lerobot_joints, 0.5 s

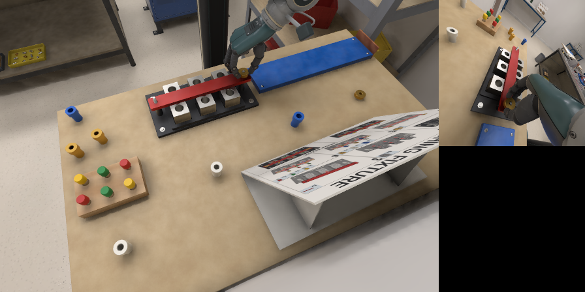R joints 88 29 -99 94 78 -116 166, 514 -142 931, 0 0 -100, -21 -98 0, 22, tips 14 27 124, 24 63 125, 6 65 125, -11 43 56, -22 42 51. Torso joints 702. Base. Camera 920 -376 1386, -43 17 -89, 37 93 0
{"j1.pos": 87.6, "j2.pos": 29.0, "j3.pos": -99.2, "j4.pos": 93.9, "j5.pos": 78.4, "j6.pos": -115.7, "j7.pos": 166.4, "grip.pos": 23, "thumb_x.pos": 13.7, "thumb_y.pos": 27.1, "thumb_z.pos": 124.4, "index_x.pos": 23.5, "index_y.pos": 62.7, "index_z.pos": 125.2, "middle_x.pos": 6.1, "middle_y.pos": 65.3, "middle_z.pos": 125.3, "ring_x.pos": -10.5, "ring_y.pos": 42.7, "ring_z.pos": 55.9, "little_x.pos": -22.1, "little_y.pos": 41.5, "little_z.pos": 51.1, "t1.pos": 702.2, "forward.pos": 0.0, "left.pos": 0.0, "turn_left.pos": 0.0}

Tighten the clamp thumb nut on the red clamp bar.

{"j1.pos": 87.7, "j2.pos": 29.1, "j3.pos": -99.4, "j4.pos": 94.0, "j5.pos": 78.5, "j6.pos": -115.5, "j7.pos": 166.0, "grip.pos": 31, "thumb_x.pos": 13.6, "thumb_y.pos": 22.4, "thumb_z.pos": 124.6, "index_x.pos": 23.7, "index_y.pos": 68.3, "index_z.pos": 125.3, "middle_x.pos": 6.1, "middle_y.pos": 70.6, "middle_z.pos": 125.5, "ring_x.pos": -10.7, "ring_y.pos": 42.8, "ring_z.pos": 55.6, "little_x.pos": -21.5, "little_y.pos": 41.2, "little_z.pos": 51.2, "t1.pos": 702.2, "forward.pos": 0.0, "left.pos": -0.1, "turn_left.pos": 0.0}
